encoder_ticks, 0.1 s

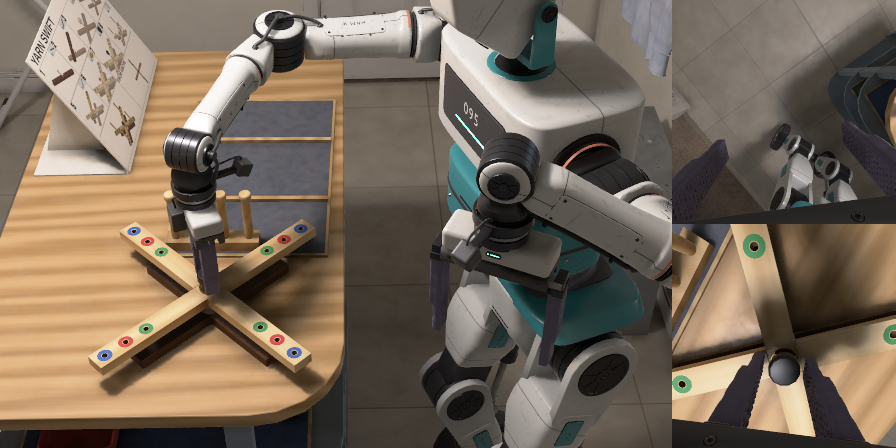R joints 94 17 -98 66 -83 86 47, 565 -102 85, 0 -1 -100, -2 100 -1, 44. L joints 169 74 -132 111 -60 115 -102, 310 391 321, 0 0 -100, 67 -74 0, 128. Torso joints 381. Base. Camera 789 1193 1287, -25 -72 -65, -94 35 -3
3122,2238,929,2796,1099,3022,2585,44,3968,2884,541,3307,1369,3358,892,128,381,0,0,2048

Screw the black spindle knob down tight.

3116,2240,941,2799,1088,3027,2269,44,3968,2884,541,3307,1369,3358,892,128,381,0,0,2048
